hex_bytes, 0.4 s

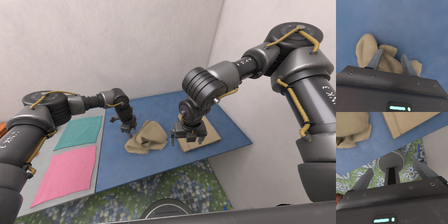R 80 444 248, 0 100 0, 100 0 7, 110. L -236 625 421, 0 100 0, 19 0 98, 52. Base. Camera 682, 0 72 70, 100 0 0

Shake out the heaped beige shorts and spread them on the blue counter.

8008008008008008000007F17FA862800800800869800800800
